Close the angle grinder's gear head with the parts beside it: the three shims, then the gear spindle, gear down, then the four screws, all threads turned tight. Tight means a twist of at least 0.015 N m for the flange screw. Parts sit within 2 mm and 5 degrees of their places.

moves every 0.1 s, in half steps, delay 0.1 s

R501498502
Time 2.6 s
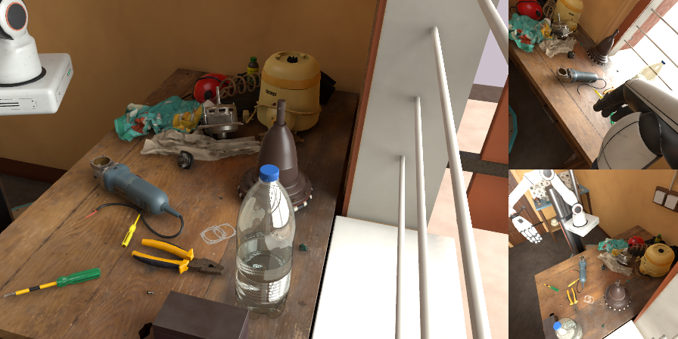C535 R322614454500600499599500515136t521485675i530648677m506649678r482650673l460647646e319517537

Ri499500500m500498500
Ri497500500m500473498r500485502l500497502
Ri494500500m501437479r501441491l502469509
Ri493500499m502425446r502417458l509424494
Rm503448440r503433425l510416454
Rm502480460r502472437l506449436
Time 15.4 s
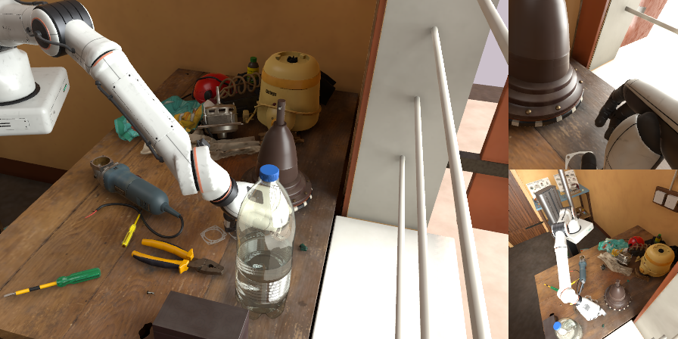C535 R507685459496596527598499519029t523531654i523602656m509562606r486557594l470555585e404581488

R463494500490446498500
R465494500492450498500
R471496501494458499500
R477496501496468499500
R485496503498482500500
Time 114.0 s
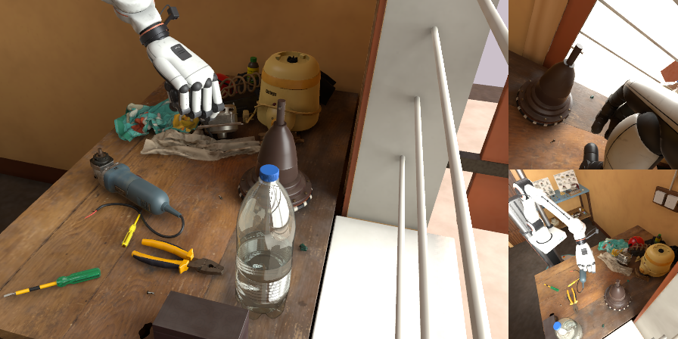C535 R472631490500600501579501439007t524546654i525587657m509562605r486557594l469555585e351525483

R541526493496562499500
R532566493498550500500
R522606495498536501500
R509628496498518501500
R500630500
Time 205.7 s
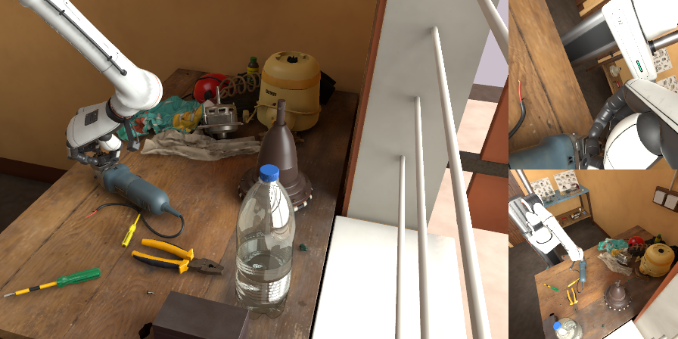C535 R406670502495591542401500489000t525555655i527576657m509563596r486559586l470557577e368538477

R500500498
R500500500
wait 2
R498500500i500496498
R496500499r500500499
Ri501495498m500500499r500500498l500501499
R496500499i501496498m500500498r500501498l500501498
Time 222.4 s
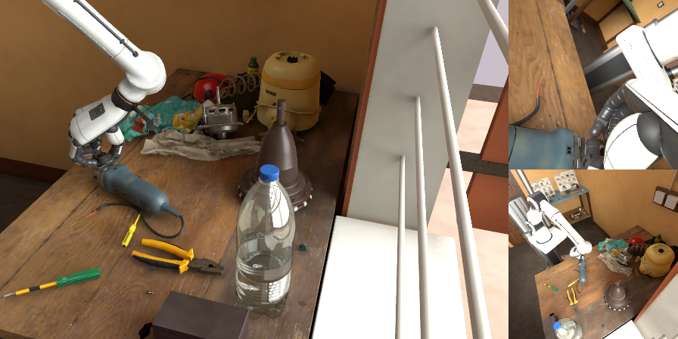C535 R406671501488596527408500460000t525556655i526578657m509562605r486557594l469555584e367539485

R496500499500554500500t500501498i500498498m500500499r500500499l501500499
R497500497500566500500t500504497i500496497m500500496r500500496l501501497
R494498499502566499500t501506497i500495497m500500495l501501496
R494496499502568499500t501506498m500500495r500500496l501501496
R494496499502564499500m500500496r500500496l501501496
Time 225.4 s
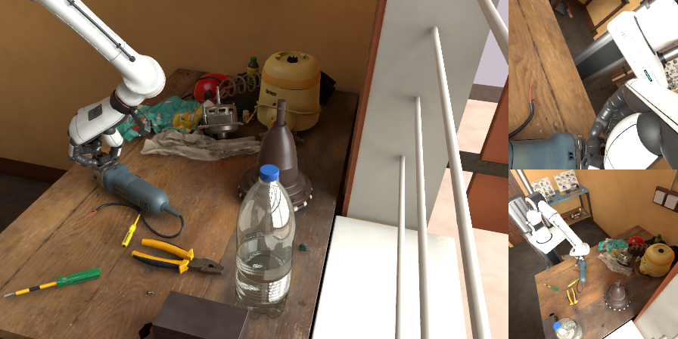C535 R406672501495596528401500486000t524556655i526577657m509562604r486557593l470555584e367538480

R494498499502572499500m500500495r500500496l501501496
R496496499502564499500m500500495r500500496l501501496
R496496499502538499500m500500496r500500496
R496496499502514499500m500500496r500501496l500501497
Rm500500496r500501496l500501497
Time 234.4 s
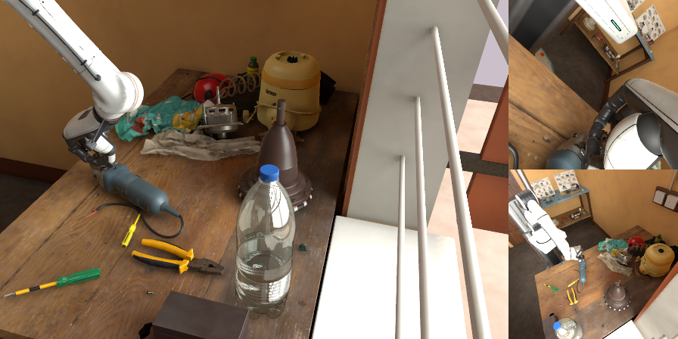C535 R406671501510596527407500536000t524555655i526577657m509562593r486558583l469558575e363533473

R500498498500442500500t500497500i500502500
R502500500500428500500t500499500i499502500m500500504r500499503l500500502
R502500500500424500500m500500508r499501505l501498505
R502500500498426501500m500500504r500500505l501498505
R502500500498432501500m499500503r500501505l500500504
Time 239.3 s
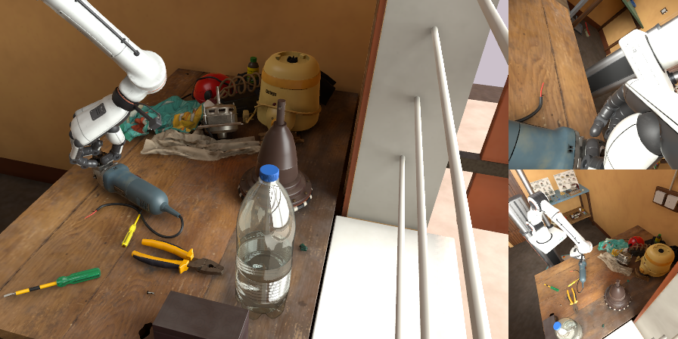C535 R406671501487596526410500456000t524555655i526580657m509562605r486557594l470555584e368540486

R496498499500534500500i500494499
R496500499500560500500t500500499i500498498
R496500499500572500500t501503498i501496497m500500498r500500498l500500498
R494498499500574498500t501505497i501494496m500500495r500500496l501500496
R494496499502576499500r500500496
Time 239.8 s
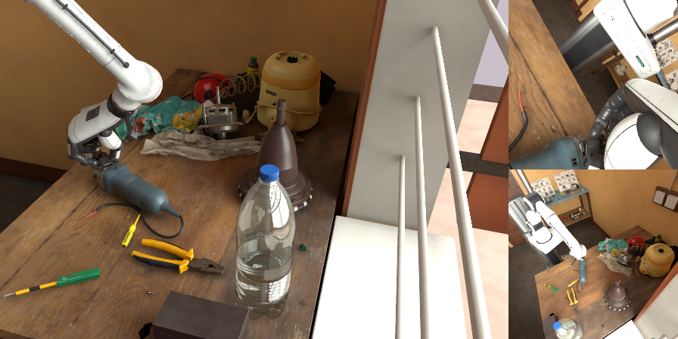C535 R406672501502596528400500506000t524556655i526577657m509562603r486557591l470555582e366536478

R496496499502572499500m500500495r500500496l501501496
R498496500502544500500t501506497m500500496r500500496l501501496
R498496500502516500500m500500496r500500496
Rm500500496r499501496l500501497
Rm500500496r499501496l500501497
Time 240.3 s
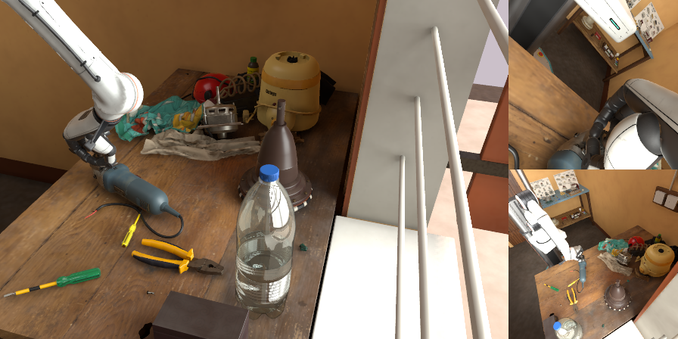C535 R406672501511596526408499540000t524556655i526577657m509562595r486557585l470557577e363533473

Rm500500496r500501496l500501497
Rm500501496r500501497l500501497
hold
R498494500m500502498r499502498l500501499
hold
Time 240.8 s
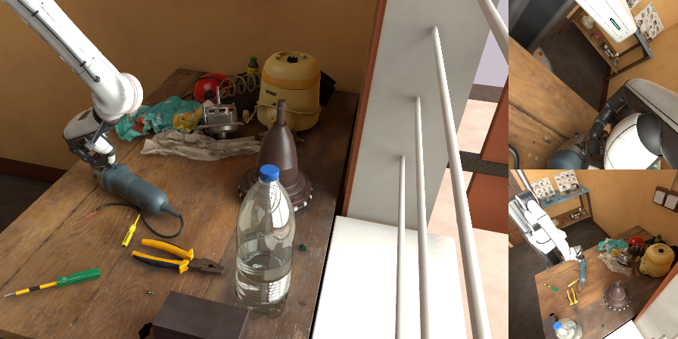C535 R406672501511596527408499540000t524556655i526577657m509563590r486559580l469559573e363533473

hold
R498496500500498500500t501504498i501496498r500501499
R498496500500490498500t500502499i500499499r500501500
R500496498500466498500t500499500i500501500r500499500
R500496498500440500500i500502500r500499500
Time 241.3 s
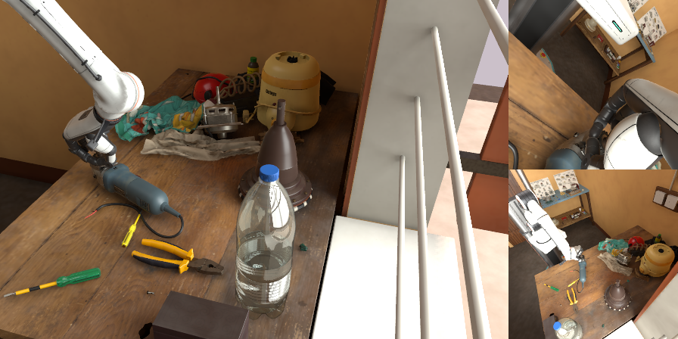C535 R406671501509595529404500528000t524556655i526578657m509564589r486560580l469559572e364534474

R502498499500428502500t500497500i500502500
R502500500498424501500i500503500m500499502r500500502l500499502
R502502500498426500500i500502500m500499508r500497504
R502502500498428500500m500499508r500499508l501498507
R500500500498456501500m499500509r500499505l501499505
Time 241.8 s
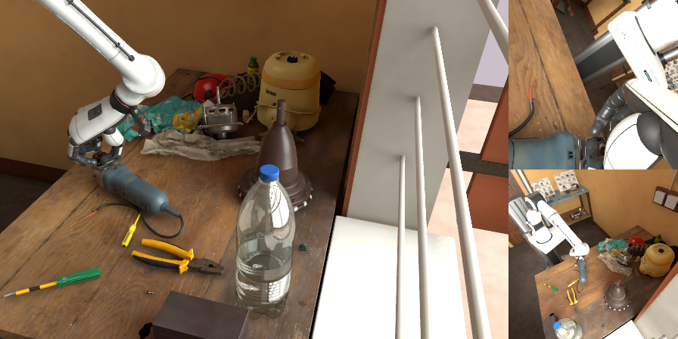C535 R406671501489595528408501460000t524553655i526581657m509563596r486557585l469557576e367539485

Ri500499499m499500503r500500503
R499500498498498500500m500500503r500500503l501498504
Rm500500503r500500503l501498504
Rt500503500i500497500m500499506r500500505l500499505
R496500499500502500500t500505500i500495500m500499504l500500503
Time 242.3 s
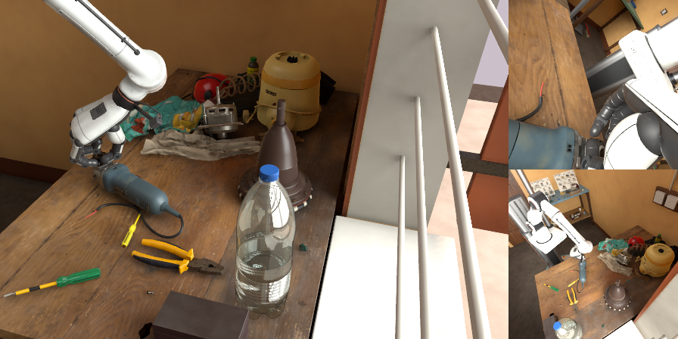C535 R406671501487596526411500455000t524554655i526580657m509562603r486557591l470555583e368540486

R496500499500508500500t500505500i500495500
R497500497500534500500t500500499i500499500
R497498497500560500500t501501498i501498498m500500499l501500499
R497498497500572500500t501503498i501496497m500500496r500501496l501501497
R496498499500576498500t501505498i501494497m500500495r500500496l501501496
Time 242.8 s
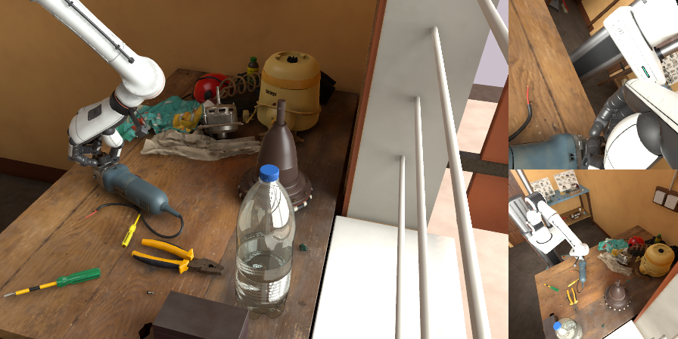C535 R406671501497596528400499492000t524556654i526578657m509562603r486557592l470555584e367538480

R496496499502574499500m500500495r500500496l501501496
R496496499502570499500m500500495r500500496l501501496
R496498499502544499500t501506497m500500496r500500496
R498496500502516499500m500500496r500501496l500501497
Rm500500496r499501496l500500497
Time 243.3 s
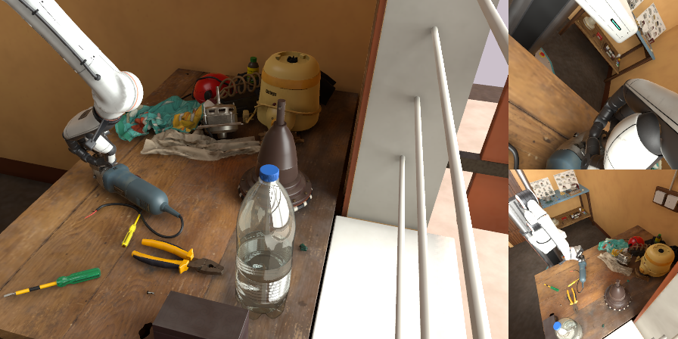C535 R406671501512596526408500540000t525556655i526577657m509562596r486557585l470557578e362533473

Rm500500496r499501496l500501497
Rm500501496r499501496l500501497
hold
Rt501505498i501496498r500501499
R498498500500498500500t500502499i500499499m500500501r500500501l500500501
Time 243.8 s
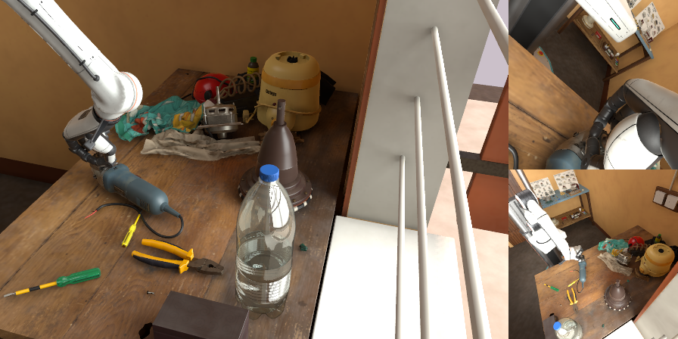C535 R406671501512596527408500540000t525556655i526578657m509563590r486559581l469558574e362533473

R498498500500492500500t500499500i500501500m500499502
R499498498500466500500t500498500
R500498498500438500500t500497500i500502500
R502500499500426500500t500498500i500502500m500500505r500499503l501498503
R502502499498424501500m500500509l501498505
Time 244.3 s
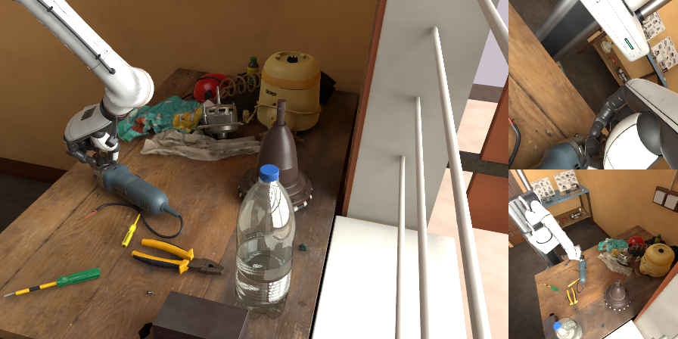C535 R406671501501595530400501501000t525553655i526580657m509562594r486558583l469558575e366536478

R500500500498422501500m500500509r500499508l500500505
R501500502498430500500m499500507l500500504
R500500500498456500500r500500506
Rm500500503r500500503l500500502
Rr500500503l501500502
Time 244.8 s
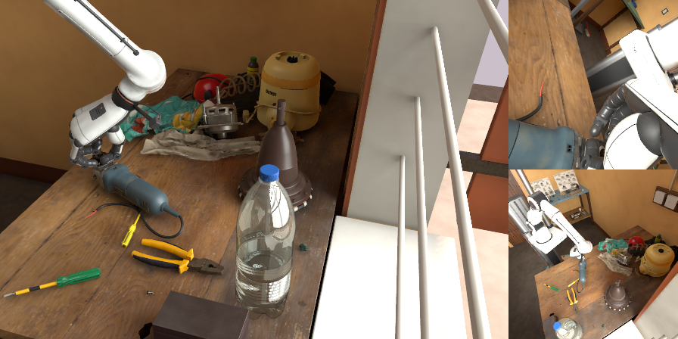C535 R406671501487595526411500454000t525553655i526580657m509561604r486557592l469557582e367539486

hold
Rl501499501
Rl500499501
R498500500l500499501
hold
R499500498
R499500498
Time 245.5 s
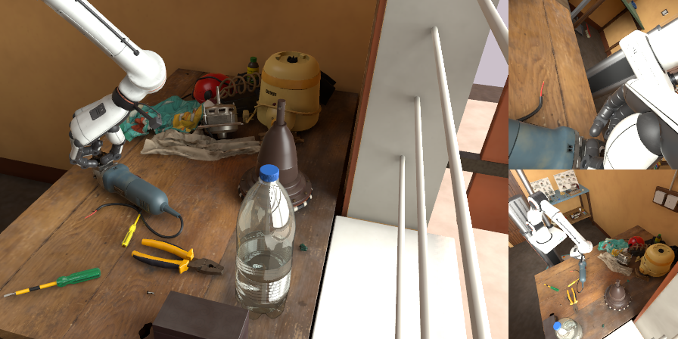C535 R406672501487596526411500454000t525553655i526580657m509561605r486557594l469555584e368540486

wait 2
R498498500500502500500t500505500i500494500
R498498500500508500500
R496498499500534500500i500495500
R496498499500560500500t500500499i500498498
R496498499500572500500t501503498i501496497m500501498r500501498l501500499
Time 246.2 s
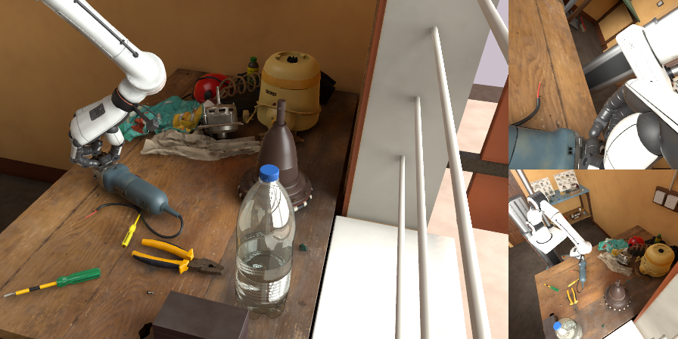C535 R406672501491596527404500471000t524556655i526577658m509561605r486557594l469555584e368539483

R494498499500576498500t501505496i501494496m500499495r500500496l501501496
R496498499502576499500t501506497m500500495r500500496
R496496499502572499500m500500495r500500496l501501496
R497496497502542499500m500500495r500500496l501501497
R498496500502514499500t501503498i501497498m500500496r500500496l500501497
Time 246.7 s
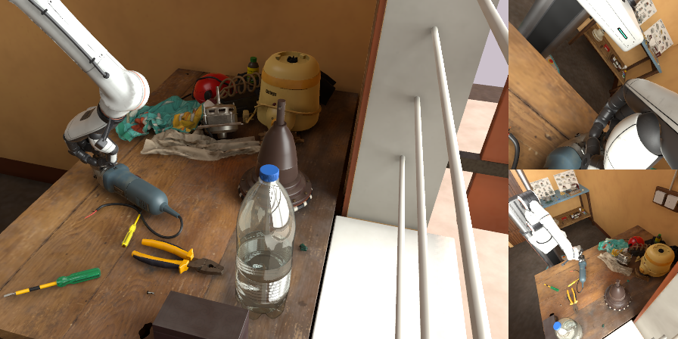C535 R406672501511596526407500537000t524556655i526576657m509562599r486557589l470557579e363533473

Rm500500496r500501496l500501497
Rm500501497
R499496498t500503499i500497499r499502498
Rt500502499i500498499
R499494498m500500501
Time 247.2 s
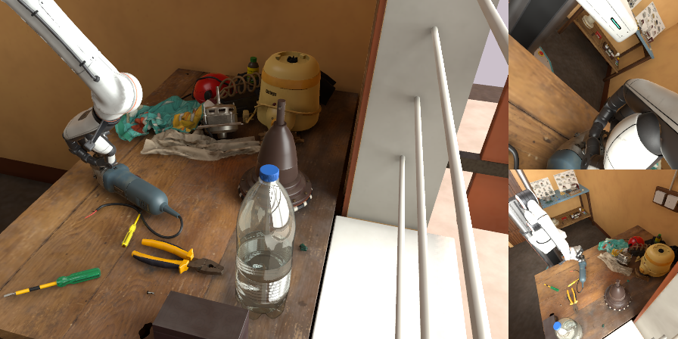C535 R406672501511596527408500539000t524556655i526576657m510562593r486558584l470558576e362533473

Rr500501500
Rt501503498
Rt501504498i501497498m500501499r500501499
Ri501496498
hold
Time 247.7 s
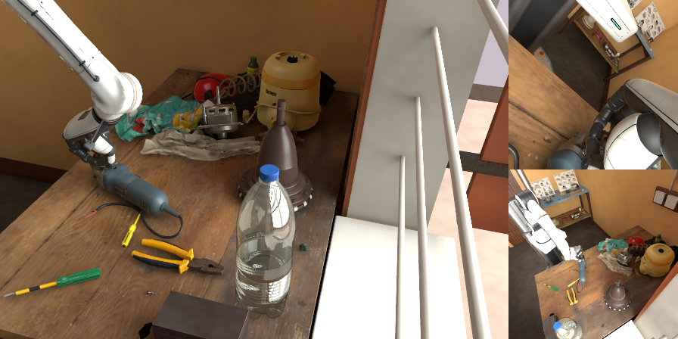C535 R406672501512596527408500539000t525556655i527576657m510563594r486559583l470558576e362533473

Rt500502499i500498499
R500494500500498500500t499500500i499500500m500499501r500500501
R500494498500480500500t500499500i500501500
R500496498500450500500t500498500i500502500
R502498499500430500500t500497500i500502499
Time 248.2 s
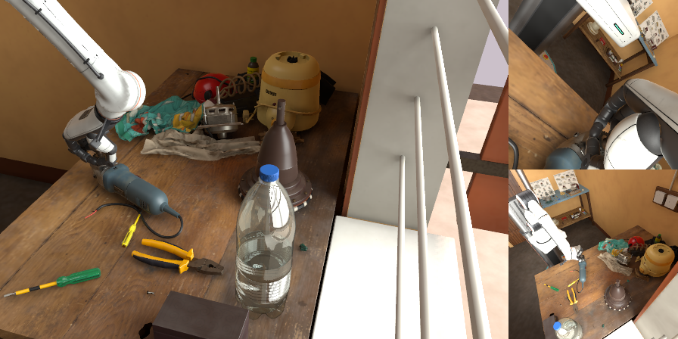C535 R406671501507596529403500522000t524555655i526578658m510562594r486559584l470558576e364534475

R502502500500424502500t500498500
R502502500498422501500i500502500m500500503r500499502l500499502
R502502500498422500500i500501500r500498504
R500500500498440500500m500500503r500499506l500499502
R498500500498472501500m499500503r500499506l500500502
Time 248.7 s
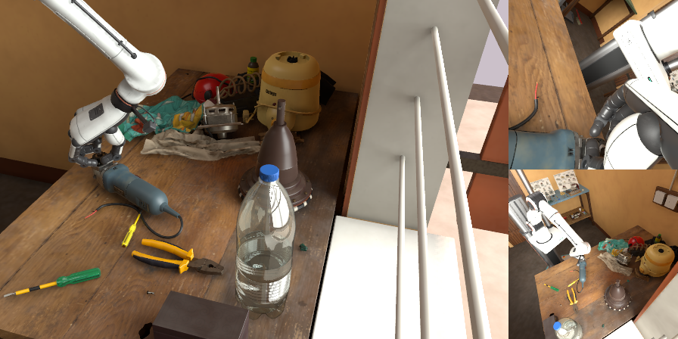C535 R406671501487595527410501456000t524553655i526580657m510562597r486557588l469557578e367539486

R498500500498492501500m499500503r500500503l500500502
Rm500500503r500500503l500500502
Rm500500503l500500502
Rm500500503l501500502
Rm500500503l501500502
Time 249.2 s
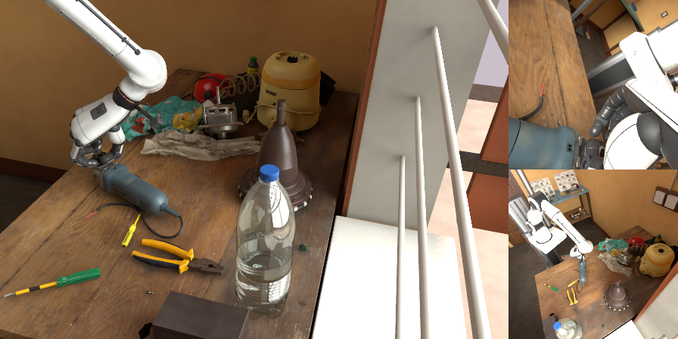C535 R406671501486596526412500453000t524553655i526581657m509562602r486557593l469557581e368540487

R498502500m500500503l501500502
Rm500500503l500499502
hold
Rl500499501
hold
Rt500503500i500497500l501500501
R498498500500502498500t500505500i500494500
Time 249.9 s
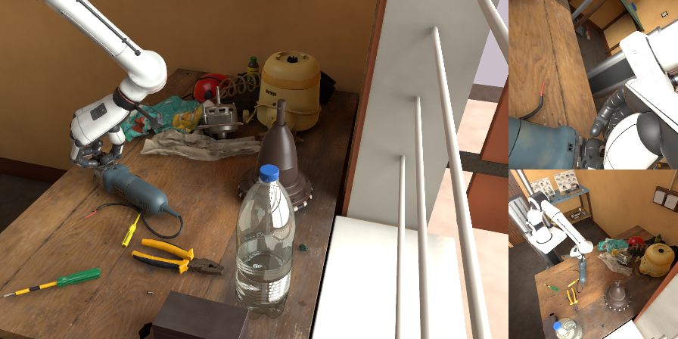C535 R406672501486596526412499453000t524553655i526580657m509562606r486557593l470555584e368540487

R498498500500508498500t500505500
R497498497500534500500t500500499i500498499
R496500499500562500500t501501498i501497497m500500499r500500499l500500499
R496500499500574500500t501504497i501495496m500500496r500500496l500500496
R496496499502576500500m500499495l501500496
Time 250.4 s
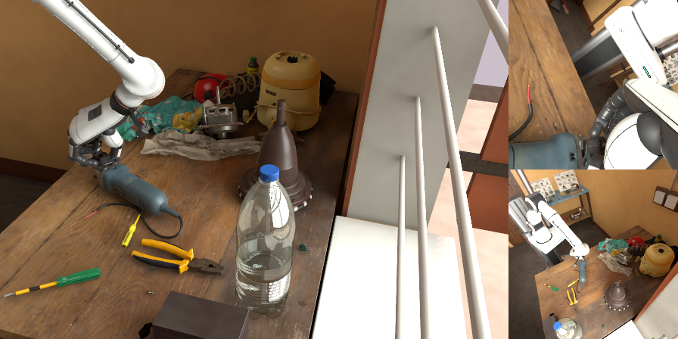C535 R406672501497596528400500491000t525556654i526577657m509562604r486557592l470556583e367538481

R496496499502578499500t500505498m500500495r500500496l501501496
R496496499502570499500i501495497m500500495r499500496l501501496
R496496499502544499500m500500495r499500496
R498496500502516499500m500500496r500501496l500501497
Rm500500496r500501496l500501497
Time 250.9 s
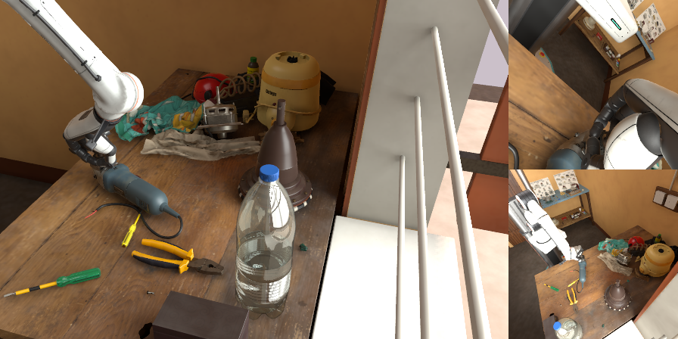C535 R406672501512596526408500540000t525556654i526577657m509561596r486557585l470557577e363533473

Rm500500496r500501496l500501497
Ri501495498m500500496r500501497l500501497
Rt500503499i500497499m500501497r499502498l500501498
Rt500502499i500498499m500502500r499502500l501500500
R498494500m500501502r500501502l501499502
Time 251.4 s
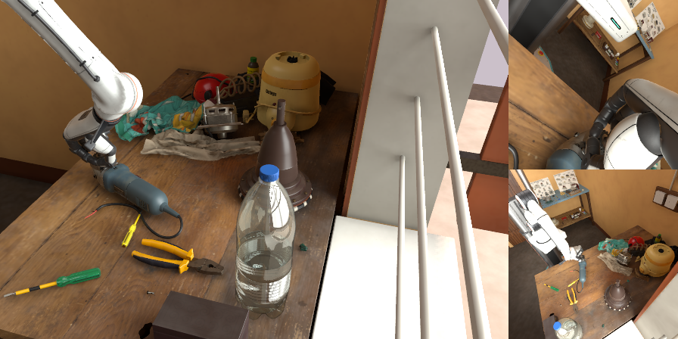C535 R406672501512596527408500539000t525556655i526577657m510563591r486559581l469559573e363533473

Rm500500503
Rt500503498l500500502
Ri501497498l500500501
Rt500504497i501496498m500501499r499500499l500501499
Rt500502499i500498499m500500499r500500499l500500499
R499496498500498500500t499500500i499500500m500499500r501500500
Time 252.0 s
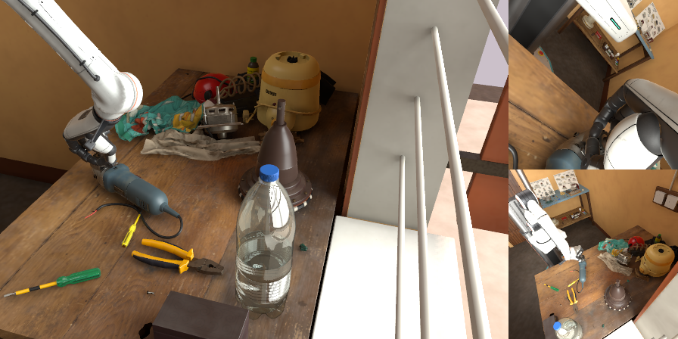C535 R406671501512596527408500539000t525555655i526577657m510563593r486560583l469558575e362533473

R499496498500480500500t500499500i500501500m500499501r500500501l500499501
R500498498500450500500t500498500i500502500
R502502499500430500500i500503500
R502502500498422501500m500500503r500499503l501500502
R502500500498422501500m499500507r500501505
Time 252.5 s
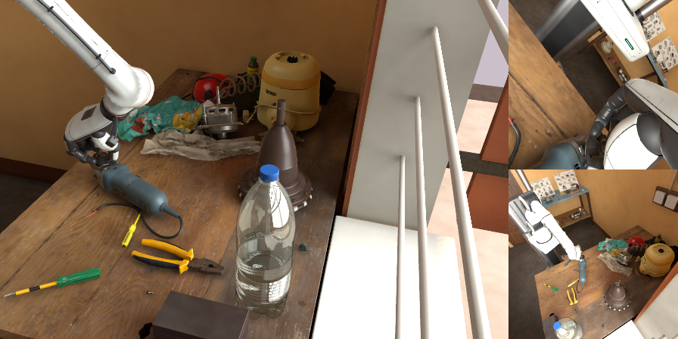C535 R406671501501595530400500501000t524554655i526580657m510562593r486559584l469557576e367537479

R502500500498422500500m499500507r500501505l501500502
R500502500498440500500m499500507r500500504l500500502
R500500500498470501500m500499504l500499502
Rm500500503r500499502l500500502
Rm500501502r500499502l500500502
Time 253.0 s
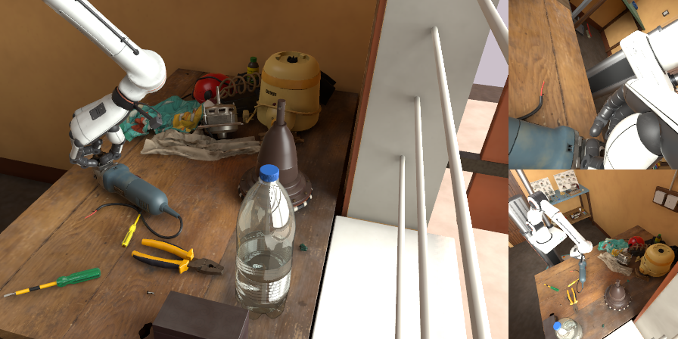C535 R406671501486595526412500452000t524553655i526581657m509561603r486559590l469557580e368540487

Rm500501502r500499502l500500502
Rr500499502l500500502
R498500500r500499502l501500502
R498502500
Rl501499501
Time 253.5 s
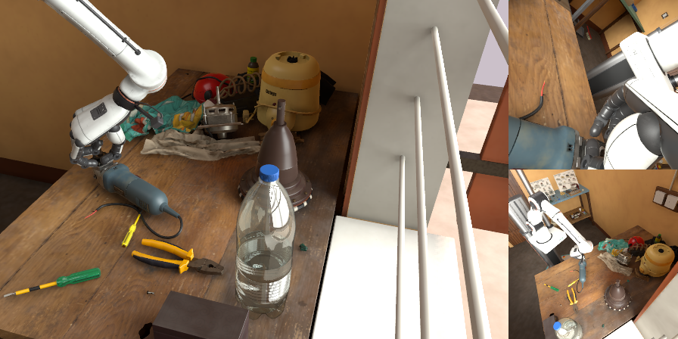C535 R406672501486596526412499453000t524553655i526581657m509562605r486557594l469557583e368540487

Rl500499501
Rl500499501
hold
Rt500503499i500496499l501500501
R499498498500502498500t500505500i500494500
R499498498500508498500t500505500
R496498499500534500500t500499500i500499499
R494500499500562500500t501501498i501497497m500500499r500500499l500500499
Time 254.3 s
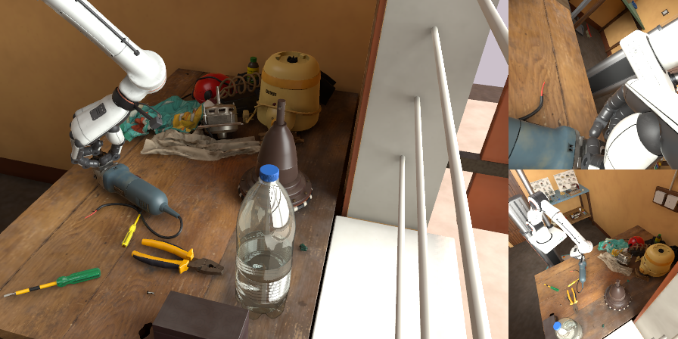C535 R406672501488596526409500458000t524557656i526578658m509562605r486557594l470556585e368539485

R495498497500574500500t501504497i501495497m500500496r500500496l500500496
R496496499502576500500t501506497i501494497m500500495l501500496
R496496499502578499500m500500495r500500496l501501496
R496496499502572499500m500500495r500500496l501501496
R496496499502544499500m500500496r500500496
